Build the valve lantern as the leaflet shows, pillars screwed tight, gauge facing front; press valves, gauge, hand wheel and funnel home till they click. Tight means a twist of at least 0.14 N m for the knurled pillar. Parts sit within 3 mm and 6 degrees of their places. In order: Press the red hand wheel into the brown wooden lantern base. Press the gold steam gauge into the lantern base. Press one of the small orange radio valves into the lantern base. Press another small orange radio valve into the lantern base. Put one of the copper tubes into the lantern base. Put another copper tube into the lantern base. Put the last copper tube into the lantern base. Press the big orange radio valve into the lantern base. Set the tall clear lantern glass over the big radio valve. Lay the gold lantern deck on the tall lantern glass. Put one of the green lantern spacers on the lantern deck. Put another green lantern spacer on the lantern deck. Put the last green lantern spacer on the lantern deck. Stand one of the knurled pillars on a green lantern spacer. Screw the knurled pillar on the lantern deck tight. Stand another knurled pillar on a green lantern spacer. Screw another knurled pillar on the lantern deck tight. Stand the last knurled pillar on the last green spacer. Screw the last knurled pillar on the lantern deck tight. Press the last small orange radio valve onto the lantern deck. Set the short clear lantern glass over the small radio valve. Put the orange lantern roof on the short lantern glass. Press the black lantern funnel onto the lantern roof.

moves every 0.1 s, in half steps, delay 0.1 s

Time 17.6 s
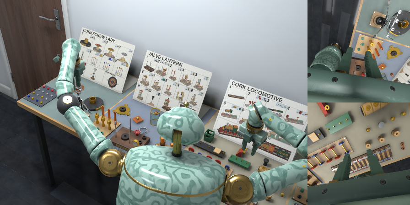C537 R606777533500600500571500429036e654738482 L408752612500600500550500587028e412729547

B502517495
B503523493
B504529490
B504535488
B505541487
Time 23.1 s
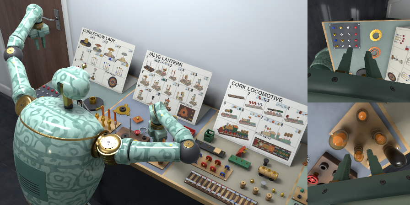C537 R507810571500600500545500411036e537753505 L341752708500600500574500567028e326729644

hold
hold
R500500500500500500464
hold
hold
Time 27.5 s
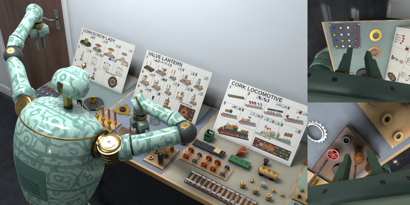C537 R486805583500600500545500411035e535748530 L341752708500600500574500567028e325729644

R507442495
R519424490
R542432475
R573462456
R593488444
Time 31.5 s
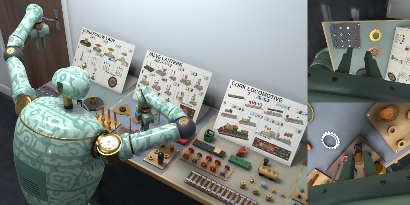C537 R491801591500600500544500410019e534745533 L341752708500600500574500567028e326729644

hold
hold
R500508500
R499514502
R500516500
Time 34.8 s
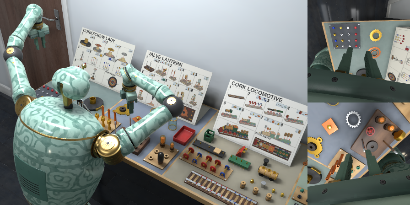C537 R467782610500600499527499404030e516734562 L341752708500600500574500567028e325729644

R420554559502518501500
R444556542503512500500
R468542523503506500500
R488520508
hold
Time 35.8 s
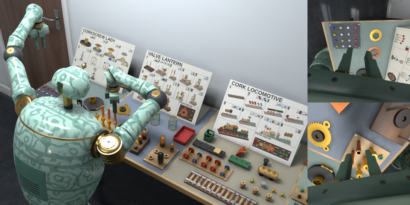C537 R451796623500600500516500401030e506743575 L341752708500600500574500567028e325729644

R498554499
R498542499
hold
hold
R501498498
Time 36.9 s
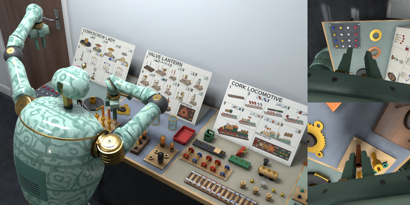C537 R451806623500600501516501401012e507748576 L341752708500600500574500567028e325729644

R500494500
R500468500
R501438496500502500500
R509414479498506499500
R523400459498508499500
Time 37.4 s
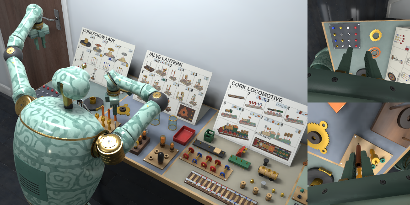C537 R452794621500600501513501401012e507740574 L341752708500600500574500567028e325729644

R536406431500514500500
R547420409499518502500
R554428400497520500500
R556432398497522500500
R554438397497522500500
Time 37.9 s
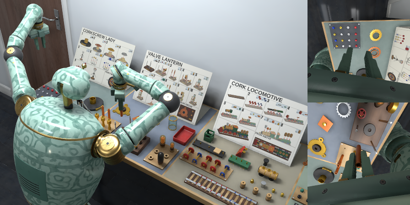C537 R465772598499600501497501400012e521729552 L341752708500600500574500567028e326729644

R552454400497520500500
R536500428498514499500
R519538461497508497500
R507534485
hold
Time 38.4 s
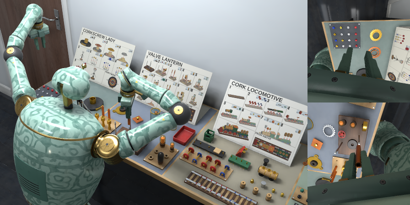C537 R473772582500600500486500401012e529731538 L341753708500600500574501567028e326729644

R500500497
hold
hold
hold
R498506499
R498514499
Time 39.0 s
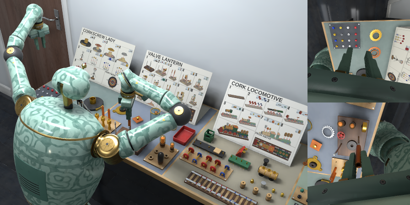C537 R473773582500600500486500401012e529731538 L341752708500600500574500567028e325729644

R500516500
R500516500
R498530499
R498546499
R498560499
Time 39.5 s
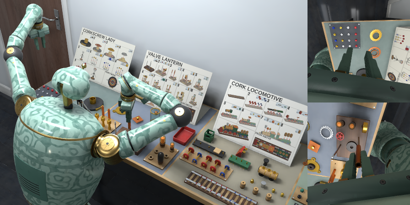C537 R473780582500600500486500401012e530736539 L341752708500600500574500567028e325729644

R498568499502500501500
R498570499
R498566499
R498554499
R498538499
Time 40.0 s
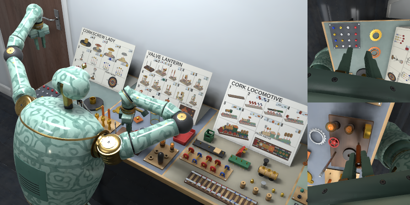C537 R473798582500600500486500401012e532746540 L341752708500600500574500567028e326729644

R498520499
hold
hold
hold
R498502499500500500518
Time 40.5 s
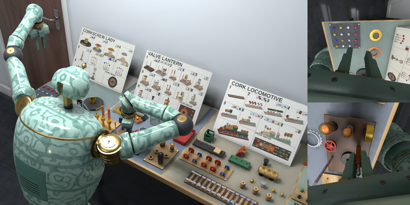C537 R473802582500600500485500401012e532748541 L341752708500600500574500567028e326729644

hold
hold
hold
R500482500
R500454500
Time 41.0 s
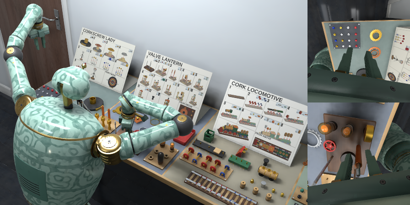C537 R473801582500600500485500401030e532747541 L341752708500600500574500567028e325729644

R500424500
R501398498
R490392515
R470404543
R450434573
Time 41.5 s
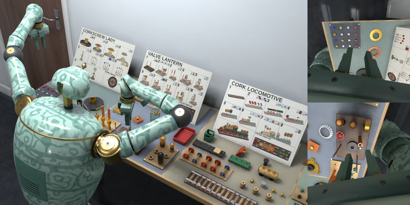C537 R470776586500600501486501401030e527732543 L341752707500600500574500567028e325729644

R437472596500502500500
R431496606
R428506609500502500500
R426512608e415506591
R428520606e411516582
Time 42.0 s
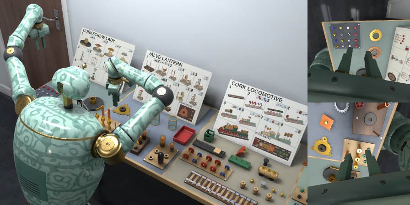C537 R452773615500600499484499401030e506728569 L341752708500600500574500567028e325729644

R441542587
R463572555
R483586527
R494580511
R497556500
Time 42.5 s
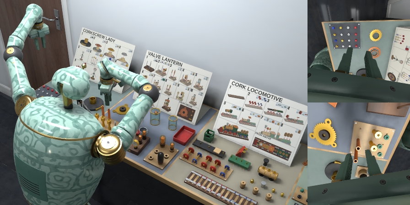C537 R443791628500600499484499401030e497739580 L341752708500600500574500567028e326729644

R498524499
hold
hold
hold
R500524497
R500546497
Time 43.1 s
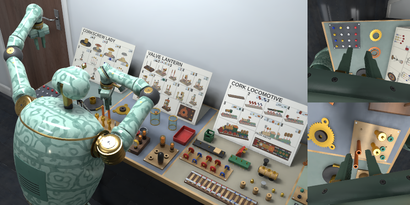C537 R442795629500600500484500401030e497742581 L341752708500600500574500567028e326729644

R498554499
R498550499
R498530499
hold
R501500498501502498500
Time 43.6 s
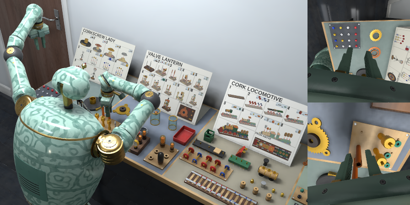C537 R442806628500600500484500401030e498748582 L341752708500600500574500567028e326729644

hold
R500498497500500500500
R498498499500500500470
hold
hold
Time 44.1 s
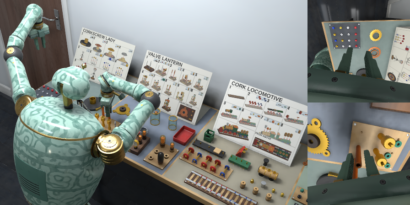C537 R442806628500600500483500401012e498748582 L341752708500600500574500567028e326729644

hold
R501494498
R501474498
R503448497
R514424486
R530410473
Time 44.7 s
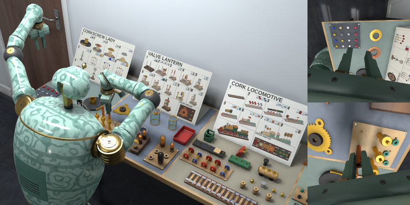C537 R443798628500600500483501401012e499741580 L341752708500600500574500567028e326729644

R548414457e544456456
R564422444499498502500
R573428436
R575430435
R573436433
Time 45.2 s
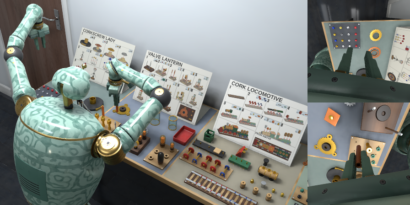C537 R459776614499600501484501401012e514730563 L341752708500600500574500567028e326729644

R569450438
R551490454
R530524473498498499500
R515526489
R504508495498500499500
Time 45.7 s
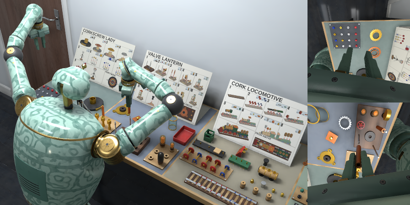C537 R473772602500600501485501401012e522729550 L341752708500600500574500567028e326729644

hold
hold
R500506500
R499512502
R498514499
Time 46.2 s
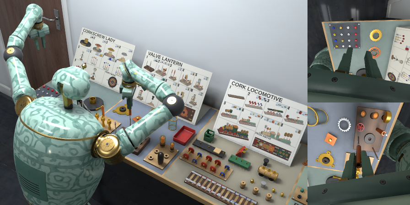C537 R473774602500600500485500401012e522730551 L341752708500600500574500567028e326729644

R498518499
R500530500
R500546497
R500560497
R498568499
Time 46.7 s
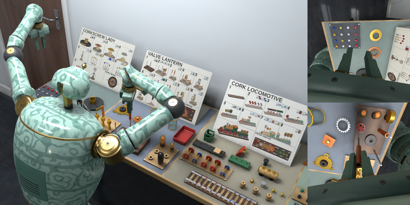C537 R473783602500600501485501401012e524736552 L341752708500600500574500567028e326729644

R498570499
R500568497
R500556497
R500538497
R500518497
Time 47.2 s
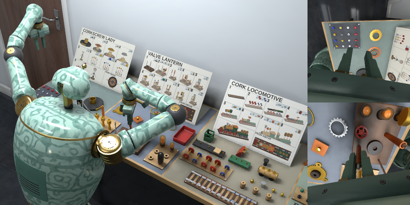C537 R473801602500600500485500401012e526746553 L341752708500600500574500567028e326729644

hold
hold
R498502499500500500518
hold
R498500499
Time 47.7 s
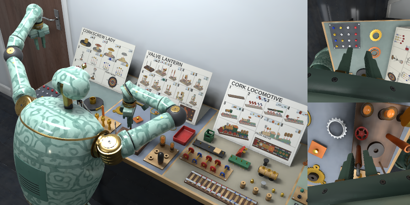C537 R472802602500600500485500401030e526746554 L341752708500600500574500567028e326729644

hold
R501484498
R501460498
R497434500
R495410503
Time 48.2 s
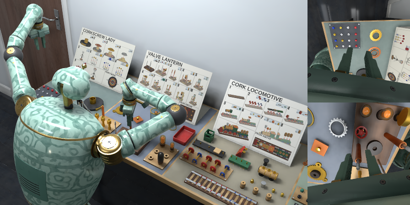C537 R472794602500600500485500401030e525741553 L341752708500600500574500567028e326729644

R478416518500504500500
R447446542500510500500
R421474562500512500500
R410494571500514500500
R409504573500516500500
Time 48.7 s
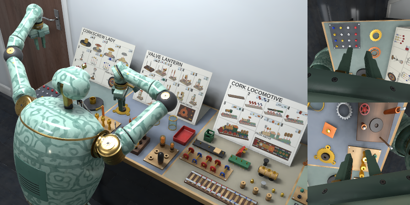C537 R457781615500600500476500403030e511733567 L341753708500600500574500567028e326729644

R406506573502516501500
R411516570503514500500e411520567
R419532563503512500500e417528556
R439546548502510501500
R468556526
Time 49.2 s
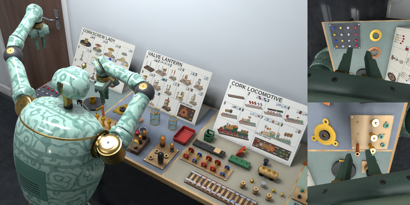C537 R435787633500600499464499407030e488737584 L341752708500600500574500567028e325729644

R488548508
R496524502503500500500
hold
hold
hold
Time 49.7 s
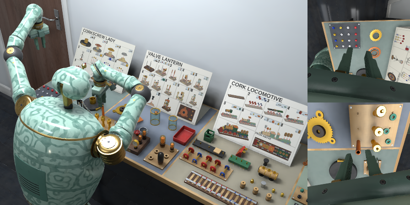C537 R433794634500600500463500407030e487741585 L341752708500600500574500567028e325729644

R501522498
R500546500
R500554500
R500550500
R500530497
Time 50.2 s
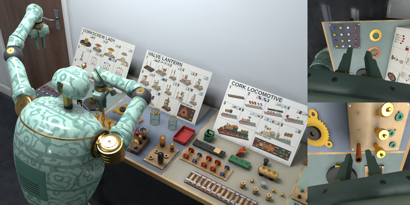C537 R434805634500600500463500407030e488748587 L341752708500600500574500567028e326729644

R500508497
hold
hold
R500498500500500500470
hold
hold
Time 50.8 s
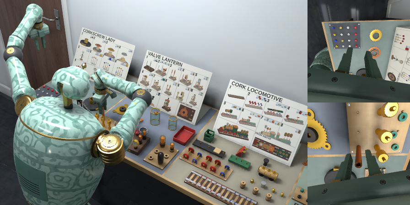C537 R434806634500600500463500407012e488749587 L341752708500600500574500567028e326729644

hold
R500486497
R500464497
R501436498
R501410496
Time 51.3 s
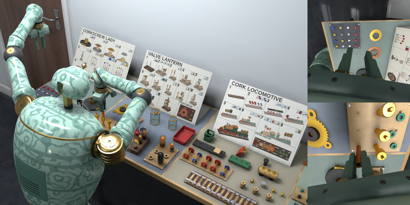C537 R434801634500600500463500407012e488744586 L341752708500600500574500567028e326729644

R509404479
R524414452e535454470
R537430427
R545446410
R549456403
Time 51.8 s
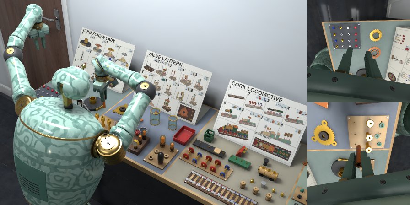C537 R440778622500600501464501407012e499731576 L341752708500600500574500567028e326729644

R549460400497502500500
R550460401
R548464405
R538486422
R524518449
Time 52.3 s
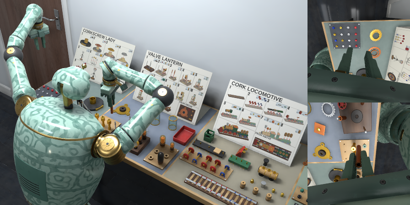C537 R453768596500600501463501407012e515727559 L341752708500600500574500567028e326729644

R510530475
R505518491
hold
hold
hold
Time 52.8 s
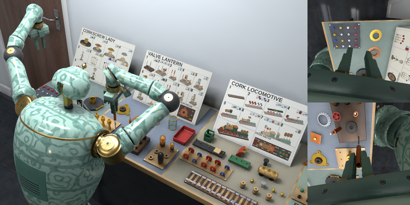C537 R455772591500600500463500407012e518730558 L341752708500600500574500567028e326729644

R500508500
R500514500
R498516499
R500516497
R500528497
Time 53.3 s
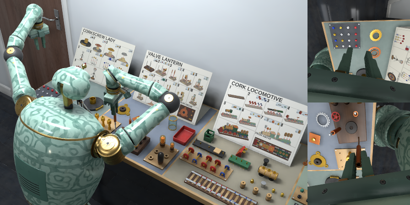C537 R455776592500600500463500407012e518732558 L341752708500600500574500567028e326729644

R498546499
R498560499e508542512
R500568497e510548510
R500572497e508550509
R500568497
